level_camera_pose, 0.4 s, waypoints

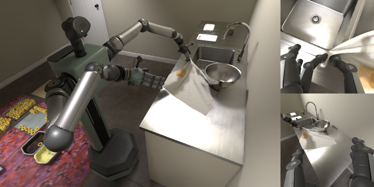R 27 493 663, 81 44 39, 46 -5 -89, 126, tips 0 -75 145, 23 74 147, 0 74 147, -23 74 147. L 398 819 1357, 48 87 -7, -14 0 -99, 0, tips 0 13 145, 23 -77 145, 0 -5 147, -23 -77 145. Camera 1795, -6 67 74, 100 8 0
R507623416581544539546495411126t500500500i500500500m500500500r500500500 L600705589548587493486500401000t500500500i500500500m500500500r500500500

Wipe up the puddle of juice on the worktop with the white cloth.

L599704603551586498496500400000t500479489m500531481
